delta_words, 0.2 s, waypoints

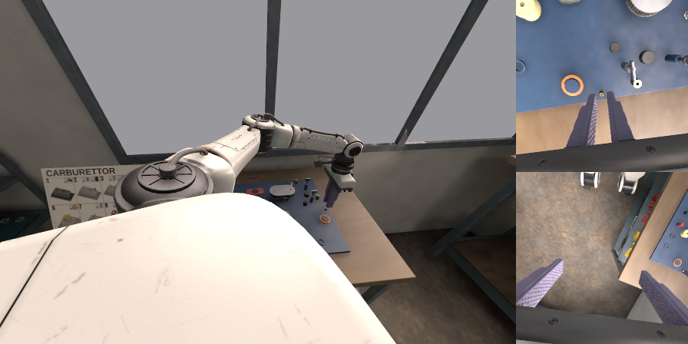R 347 163 45, 0 100 0, -34 0 94, 128. L 285 529 479, 0 100 0, -8 0 100, 18. Base. Head 70 38. Camera 586, 0 61 79, 100 0 0

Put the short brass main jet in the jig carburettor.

R right 0 L down 9 cw 1 B500500500 E500500
